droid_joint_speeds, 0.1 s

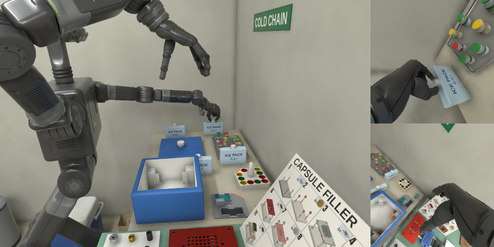R joints 4 132 31 105 121 -73 33, 378 -301 529, 0 0 -100, 100 0 0, 96, tips 15 -12 123, 21 106 124, 4 106 125, -13 107 122, -28 104 102. L joints 73 29 -75 42 43 -46 4, 717 383 105, 11 48 -87, -98 22 0, 9, tips 15 -29 124, 15 -62 125, 6 -44 71, -10 -41 62, -21 -39 57. Torso joints 329. Base. Camera 235 -920 628, 20 91 -36, 97 -24 -6

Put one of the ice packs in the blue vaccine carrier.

[0.02, -0.01, -0.01, 0.02, -0.01, 0.00, 0.01, 0.00, 0.000, 0.000, 0.000, 0.000, 0.000, 0.000, 0.000, 0.000, 0.000, 0.000, 0.000, 0.000, 0.000, 0.000, 0.000, 0.11, 0.29, 0.04, 0.72, 0.03, -0.34, 0.01, 1.00, 0.000, 0.000, 0.000, 0.000, 0.000, 0.000, 0.000, 0.000, 0.000, 0.000, 0.000, -0.014, 0.000, 0.000, 0.000, 0.003, 0.000, 0.000, 0.00]
